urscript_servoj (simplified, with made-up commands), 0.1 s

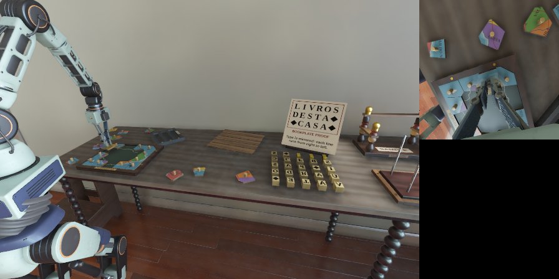R joints 28 32 16 116 -15 34 -69, 451 -108 68, 0 0 -100, 92 -39 0, 11. Torso joints 337. Base. Camera -556 -602 488, 91 -5 -42, -9 -99 -7
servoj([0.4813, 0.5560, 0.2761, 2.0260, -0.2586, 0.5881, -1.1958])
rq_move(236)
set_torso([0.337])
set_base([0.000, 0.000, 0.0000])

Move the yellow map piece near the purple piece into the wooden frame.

servoj([0.4730, 0.5712, 0.2658, 2.0263, -0.2684, 0.5733, -1.1882])
rq_move(243)
